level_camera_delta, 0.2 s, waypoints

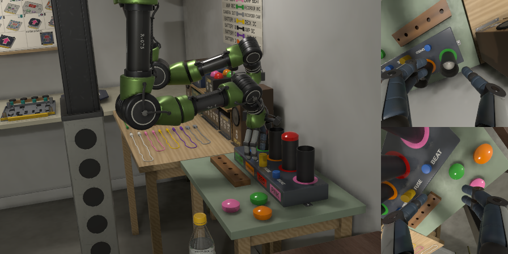R 185 553 1457, 1 100 3, -51 3 -86, 67, tips 0 -43 145, 12 41 146, -12 41 147. L 214 486 1759, -1 100 -2, 28 2 96, 67, tips 0 43 146, 12 -41 146, -12 -41 146. Base. Camera 713, -2 30 95, 100 6 0

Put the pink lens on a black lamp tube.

R455548461498502501500t500500500i500500500m500500500 L500500500500500500499t500500500i500500500m500500500
